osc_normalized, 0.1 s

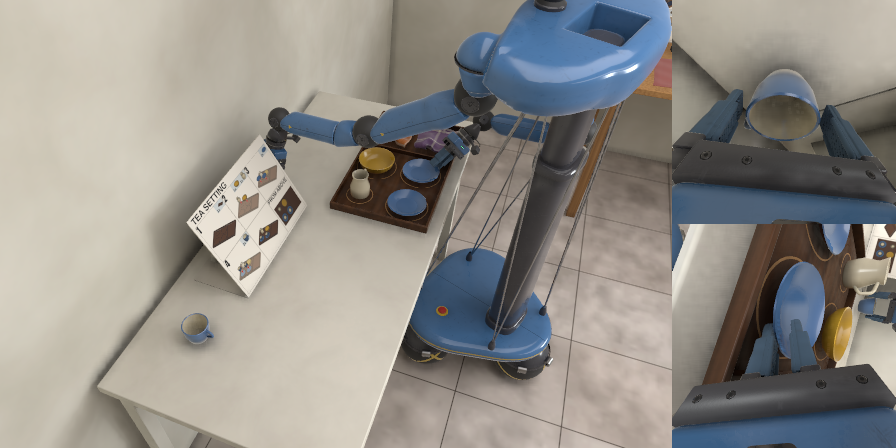R 287 4 35, 33 72 -62, 26 56 79, 19. L 691 438 45, 9 24 -97, -95 32 0, 94. Base. Camera -482 1374 1306, 47 -51 -72, -75 -66 -2

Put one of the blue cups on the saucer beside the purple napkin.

[-0.016, -0.040, 0.036, 0.000, 0.000, 0.000, 0.60, 0.002, 0.000, -0.003, 0.000, 0.000, 0.000, -0.15, 0.000, 0.000, 0.000]
